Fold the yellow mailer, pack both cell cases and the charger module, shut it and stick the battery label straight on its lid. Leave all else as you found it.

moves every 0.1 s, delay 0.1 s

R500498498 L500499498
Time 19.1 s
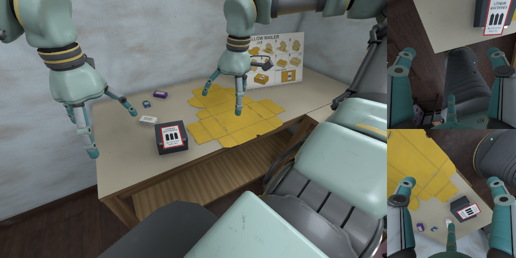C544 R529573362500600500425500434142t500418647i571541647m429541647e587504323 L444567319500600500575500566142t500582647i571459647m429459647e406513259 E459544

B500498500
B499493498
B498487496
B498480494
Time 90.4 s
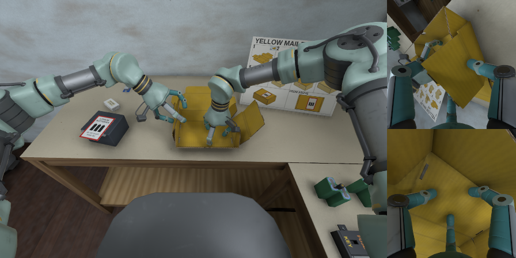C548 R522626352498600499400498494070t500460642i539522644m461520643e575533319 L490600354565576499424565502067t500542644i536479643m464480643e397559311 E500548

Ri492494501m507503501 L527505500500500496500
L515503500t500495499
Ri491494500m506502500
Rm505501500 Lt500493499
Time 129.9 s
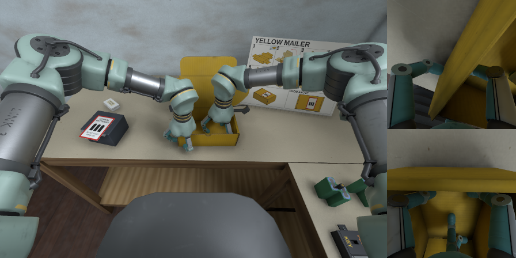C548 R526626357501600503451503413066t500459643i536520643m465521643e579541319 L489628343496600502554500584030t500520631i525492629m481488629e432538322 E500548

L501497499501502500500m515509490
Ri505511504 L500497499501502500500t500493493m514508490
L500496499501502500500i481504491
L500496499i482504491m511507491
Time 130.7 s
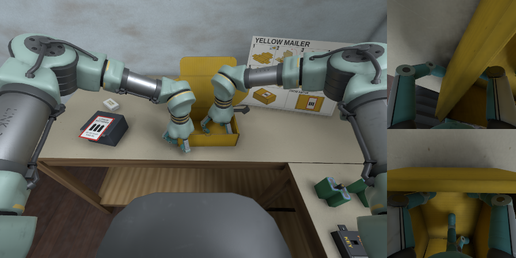C548 R526626357501600503451503413067t500459643i536521643m465521643e579541319 L488629341497600503557500582023t500520631i519492628m486491627e430538322 E500548

Li487506493
Lm508505495
hold
hold
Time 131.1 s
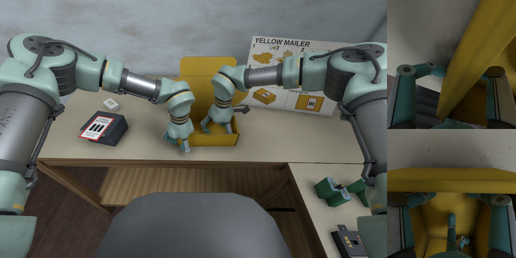C548 R526626357501600503451503413067t500459643i536521643m464521643e579541319 L487629341497600503557500582022t500520631i519493628m486492627e429538322 E500548

Rm497500501 L501494501t500492492i488506492
L501492501
L500491501t500489491i486507491m509506494
Ri505511504 L500490501t500483488i480510489m515510492
L500490501
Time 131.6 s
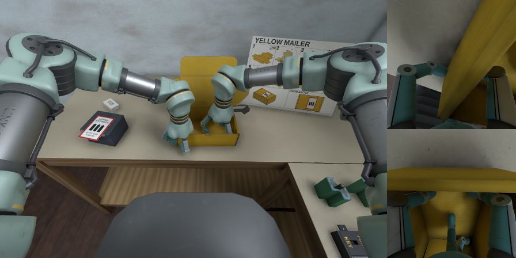C548 R526626357501600503451503413067t500459643i536521643m464521643e579541319 L487628341497600502557500582021t500520631i519494628m487492627e429538321 E500548

L500490501
Ri505511504 L502492502i481509487
hold
L505496503
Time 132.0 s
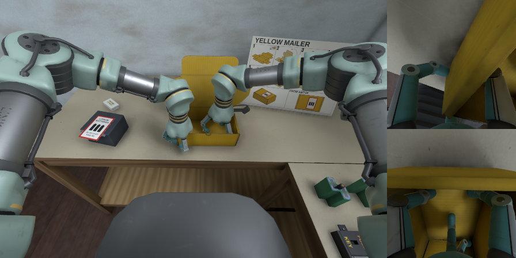C548 R526626357500600503451503413067t500459643i536521643m465521643e580541319 L487627341497600502557500582015t500516631i517497629m489494629e428537321 E500548

L506498503
L506499503
L506499502
hold
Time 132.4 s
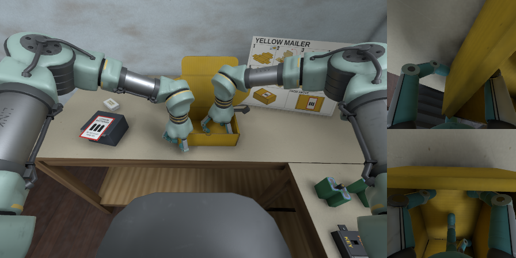C548 R526626357501600503451503413066t500459643i536520643m465520643e580541319 L487628341496600502557500582013t500514631i518498629m490494629e429537321 E500548

Ri504512504m496501501
hold
Rm496502501 Li480505487m511509491
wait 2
L505494502507501498500
Ri504513504 L505493501512500495500
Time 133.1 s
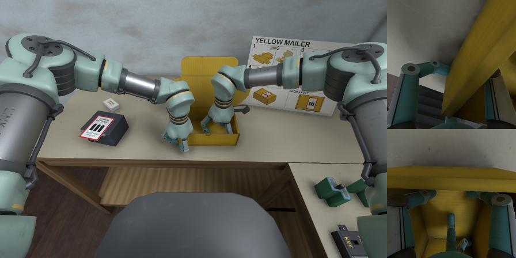C548 R526626357501600503451504413066t500459643i536520643m465520643e580541319 L487628341497600502557500582012t500514631i518499629m490494628e429538322 E500548

L505491501517500494500
Rm496503501 L505490500518500493500i479505486m510509492
Rm496503502 L505490500519500492500
Ri503513504 L506490500518499492500m508509494
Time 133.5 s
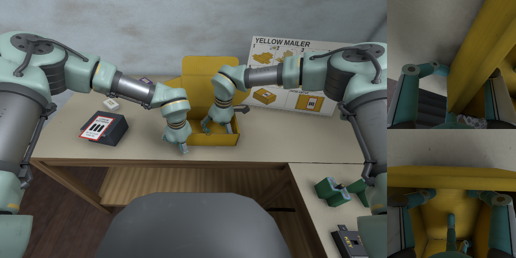C548 R526626357501600503451503413066t500459643i536520643m465520642e580541319 L487628341501599517556486582011t500514631i517497629m492495628e426537320 E500548

L506491500513499494500
hold
Ri502513504 Lt500491492i481509484
Rm495503503 L505493501502501499500
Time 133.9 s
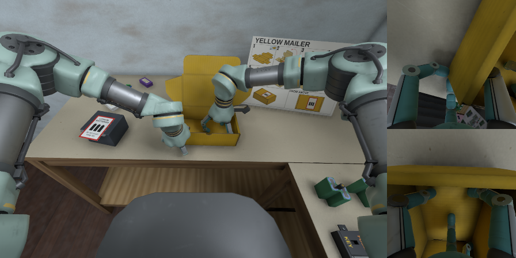C548 R526625357500600504451503413067t500459643i537521643m465520642e580541319 L487627341507595530553471579009t500512629i516496630m493495628e422537320 E500548

hold
Rm495504503 Li481510483
R502513496502501500500t500505495i495501496m503498495
R503507498502503500500t500507493i495498495m504498495
R503494499502504500500i494498495m505498495
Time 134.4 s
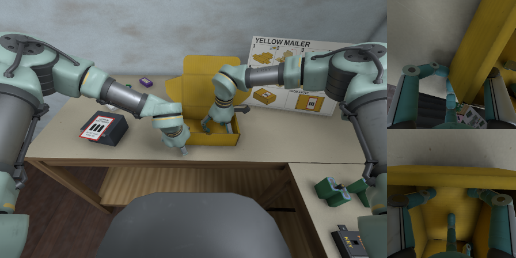C548 R526626357500600504451503413066t500460642i537520643m465520642e580541319 L487627341507595531553470579009t500512629i516496630m493495629e422537320 E500548

R504475500i493497494m506497494
R503455499502503500500i494497494m505497495
R501442499502502500500t500500499m504498496 Lt500491492i481509482m506508494
R491443500502505501500t500501498i496498497m504498498
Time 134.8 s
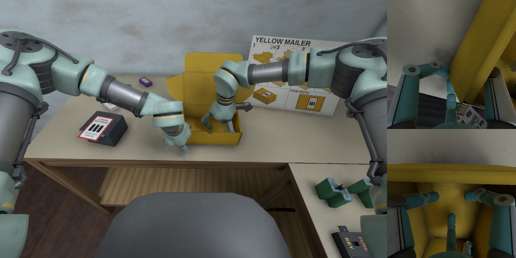C548 R527620357500600504448504415051t500466636i529517635m471516634e581537316 L488625341508594532554469578009t500513629i516497630m493496628e422535318 E500548

R476452504502511504500t500502497i496498500m504498500 Lt500492493i483509484m504506496
R460464508503519508500t500503498i496498500m504498500 Lt500494496i486507488m500504499
R448475511503525510500t500504498i496498500m504498500 Lt500495496i487506489m499503500
R442483513504529512500t500504500i496497500m504497500
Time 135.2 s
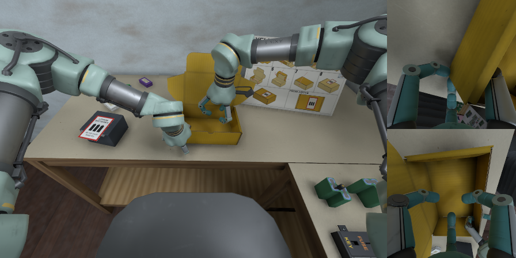C548 R520604358497600507439504421044t500467633i525514633m476514633e579528316 L488625341508594532554469578009t500514629i516498629m493497628e422535319 E500548

R439487513503530513500i496497500m504497500
R442494511503526512500t500502500i496497500m504498500
R449503507502519509500t500506500i495498500m504498500
R458514504501511506500i495498500m504498500 Li487507488
